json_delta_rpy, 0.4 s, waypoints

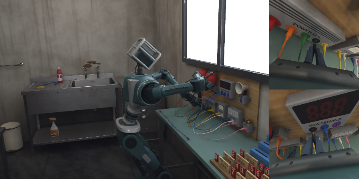R 599 -109 258, 76 -2 -65, -1 -100 2, 11. L 601 68 78, 76 -25 -60, -1 -93 38, 12. Base. Camera -369 -1802 717, 19 96 -22, 98 -20 -4

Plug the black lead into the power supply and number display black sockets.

{"right": {"position": {"x": 1.0, "y": -0.4, "z": -0.7}, "rotation": {"roll": 0.1, "pitch": -0.3, "yaw": 0.4}, "grip": 0.00}, "left": {"position": {"x": 0.2, "y": -1.9, "z": -0.9}, "rotation": {"roll": -0.2, "pitch": 0.1, "yaw": 0.1}, "grip": 0.00}, "base": {"forward": -0.1, "left": 0.0, "turn_left": 0.0}}
